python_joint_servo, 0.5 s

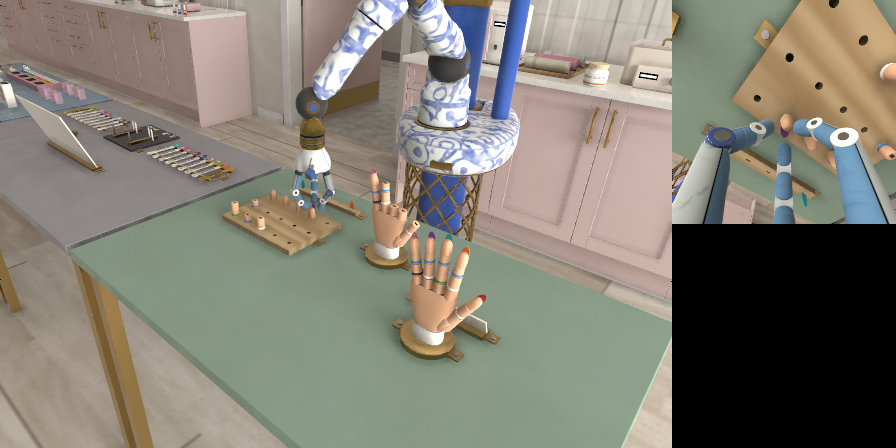R joints 10 48 -28 106 37 36 39, 444 -238 56, 0 1 -100, -18 -98 -1, 26, tips 0 -21 147, 18 11 146, -18 10 147. Torso joints 592. Base. Camera 1477 210 622, -82 -31 -49, -36 93 2
arm.servo_j([0.181, 0.837, -0.487, 1.849, 0.645, 0.629, 0.681])
arm.gripper.move(0.026)
arm.move_thumb(0.000, -0.021, 0.147)
arm.move_index(0.018, 0.011, 0.146)
arm.move_middle(-0.018, 0.010, 0.147)
torso.move(0.592)
base.move(0.000, 0.000, 0.000)

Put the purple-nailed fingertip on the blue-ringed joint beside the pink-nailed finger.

arm.servo_j([0.144, 0.846, -0.530, 1.850, 0.694, 0.632, 0.837])
arm.gripper.move(0.025)
arm.move_thumb(0.000, -0.021, 0.146)
arm.move_index(0.018, 0.010, 0.146)
arm.move_middle(-0.018, 0.011, 0.147)
